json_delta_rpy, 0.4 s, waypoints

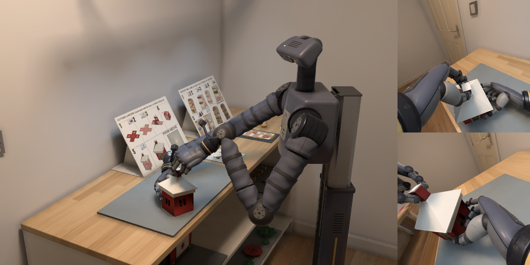R 565 132 51, -54 74 -41, 81 59 -1, 55, tips 13 -2 125, 21 99 125, 5 38 107, -10 40 66, -22 39 59. L 537 164 173, 40 -25 -88, -76 -62 -17, 15, tips 16 -30 124, 24 -60 126, 6 -60 125, -10 -43 56, -22 -42 51. Camera 403 1693 903, 3 -94 -35, -100 -4 0

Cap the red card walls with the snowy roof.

{"right": {"position": {"x": 0.5, "y": -0.4, "z": -1.7}, "rotation": {"roll": 0.0, "pitch": -0.3, "yaw": -0.1}, "grip": 0.43, "thumb": {"thumb_x": -2.0, "thumb_y": 23.3, "thumb_z": 0.7}, "index": {"index_x": -1.0, "index_y": -19.2, "index_z": 1.9}, "middle": {"middle_x": 0.0, "middle_y": -0.1, "middle_z": -0.6}, "ring": {"ring_x": -0.1, "ring_y": 0.0, "ring_z": -0.5}, "little": {"little_x": 0.5, "little_y": -0.3, "little_z": -0.4}}, "left": {"position": {"x": 4.3, "y": 3.4, "z": -7.4}, "rotation": {"roll": -2.7, "pitch": 3.8, "yaw": -0.1}, "grip": 0.00, "thumb": {"thumb_x": 2.3, "thumb_y": -17.1, "thumb_z": -5.1}, "index": {"index_x": -1.7, "index_y": 9.4, "index_z": -3.1}, "middle": {"middle_x": 0.3, "middle_y": 6.8, "middle_z": -2.9}, "ring": {"ring_x": -0.2, "ring_y": 0.5, "ring_z": -0.1}, "little": {"little_x": 0.3, "little_y": -0.1, "little_z": 0.0}}}
